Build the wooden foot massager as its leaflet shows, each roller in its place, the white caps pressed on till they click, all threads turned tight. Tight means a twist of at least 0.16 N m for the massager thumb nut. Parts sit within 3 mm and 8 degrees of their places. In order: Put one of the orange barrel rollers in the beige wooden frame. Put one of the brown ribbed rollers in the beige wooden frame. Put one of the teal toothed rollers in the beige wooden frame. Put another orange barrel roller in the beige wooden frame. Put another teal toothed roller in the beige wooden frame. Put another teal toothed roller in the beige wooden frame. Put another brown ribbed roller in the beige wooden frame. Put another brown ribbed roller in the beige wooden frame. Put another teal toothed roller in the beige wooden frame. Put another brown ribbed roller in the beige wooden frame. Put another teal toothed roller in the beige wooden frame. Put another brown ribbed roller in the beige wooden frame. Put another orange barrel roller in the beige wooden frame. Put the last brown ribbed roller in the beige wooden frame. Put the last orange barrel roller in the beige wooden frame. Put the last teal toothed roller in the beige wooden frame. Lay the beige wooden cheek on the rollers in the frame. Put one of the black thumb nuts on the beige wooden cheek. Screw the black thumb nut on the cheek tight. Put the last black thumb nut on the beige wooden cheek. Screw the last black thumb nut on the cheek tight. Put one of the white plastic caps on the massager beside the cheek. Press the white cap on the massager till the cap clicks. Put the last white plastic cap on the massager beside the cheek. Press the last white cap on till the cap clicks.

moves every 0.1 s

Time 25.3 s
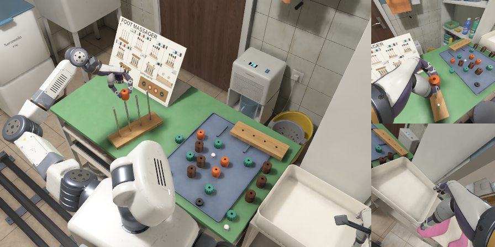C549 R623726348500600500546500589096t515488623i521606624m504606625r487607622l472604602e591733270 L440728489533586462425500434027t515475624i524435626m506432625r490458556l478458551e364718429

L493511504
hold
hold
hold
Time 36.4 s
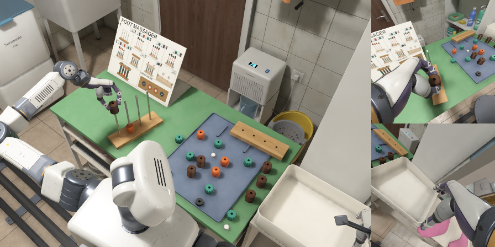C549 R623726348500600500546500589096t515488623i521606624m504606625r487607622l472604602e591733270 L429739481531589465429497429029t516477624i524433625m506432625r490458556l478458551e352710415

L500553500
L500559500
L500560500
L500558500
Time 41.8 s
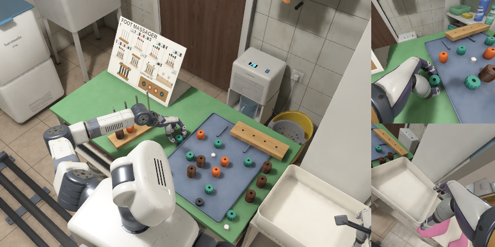C549 R623726348500600500546500589096t515488623i521606624m504606625r487607622l472604602e591733270 L493788480538587468436500423033t515478624i524431625m506430625r490460566l479461560e385743439

Lt500496500i500505500m500505500
Lt500501500i500505500m500499500
Lt500499500i500501500m500501500
Lt500493499i499502499m500503499r500500499l500500499
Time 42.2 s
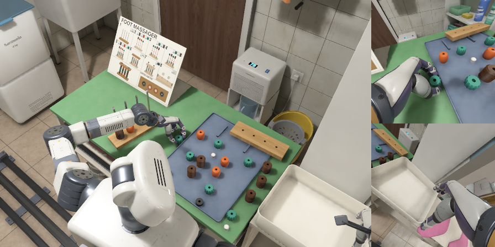C549 R623726348500600500546500589096t515488623i521606624m504606625r487607622l472604602e591733270 L493787480538587468436500423032t515479624i524434626m506431626r490460566l479461560e385743439

L500498500t501486497i499504498m500506498r500500497l500500497
L500489500t501488498l501500497
L500478500i499505499m500506498r500500497
L500464501r500500497l501499497
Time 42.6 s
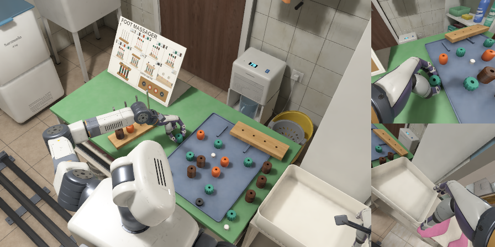C549 R623726348500600500546500589096t515488623i521606624m504606625r487607622l472604602e591733270 L493783480538587468436500423029t515477624i524434625m506432625r490460563l479461557e385742439

L500454500500501500500t501489498i499506499
L500445501500502500500r500500497
L499441501500503500500t501488498m500506498r500499497l500500498
L498440502500504500500l500500498e503477509
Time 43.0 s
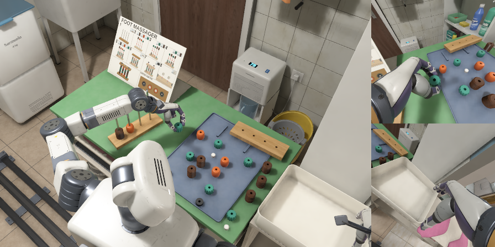C549 R623726348500600500546500589096t515488623i521606624m504606625r487607622l472604602e591733270 L493764480538587467435500424029t515477624i524434625m506433625r490460559l479460554e385735442

L495441504500505500500r500499497l500500498
L487445512500505500500m500507498l500499498
L478452519500505500500t501487497r500499498
L468463527500504500500
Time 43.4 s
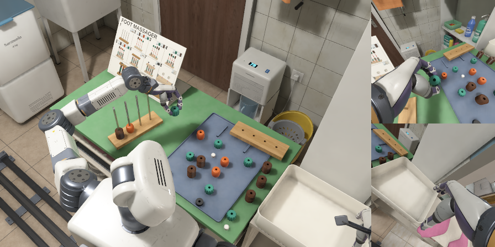C549 R623726348500600500546500589096t515488623i521606624m504606625r487607622l472604602e591733270 L488742484536587465430500429029t515477624i524434625m506433625r490459557l479459551e386727444

L460472533500504500500r499498499l500499499
L457480536499504500500
L456484536499504500500t501486497i499507498l500499500
L458486535500504500500m499508497
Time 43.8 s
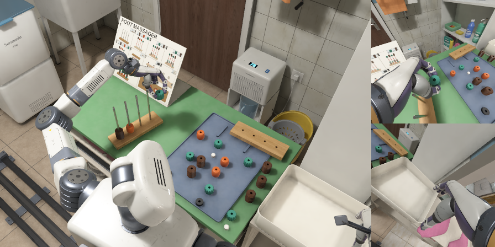C549 R623726348500600500546500589096t515488623i521606624m504606625r487607622l472604602e591733270 L472733497534586463426500432028t515477624i524434625m507433625r490457556l478458551e385724445

L461487533
L472496524500502500500
L482505515
L492508507500501501500
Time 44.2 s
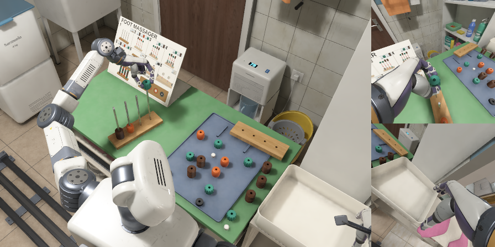C549 R623726348500600500546500589096t515488623i521606624m504606625r487607622l472604602e591733270 L460731507533586462424500435028t515477624i524434625m506433625r490457556l478458551e386722446

hold
L500501500
hold
hold
